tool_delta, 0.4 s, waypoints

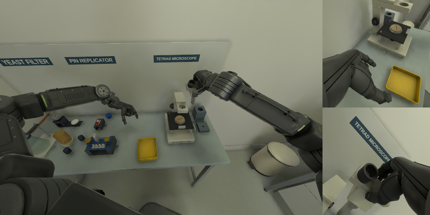R 170 275 454, 2 84 54, -13 -53 84, 33, tips 13 16 104, 17 61 105, 3 61 105, -11 61 102, -23 59 92. L -166 457 388, 31 77 -56, -59 -31 -75, 47, tips 13 1 104, 12 -80 106, 5 -37 62, -8 -33 56, -18 -33 50. Base. Camera 635, 0 69 73, 100 0 0

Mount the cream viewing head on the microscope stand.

R554486484494505510485t500523494i500488497m500494498r500498500 L431594482514485491501t500500500m500500500r500500500l500500500 B500500500
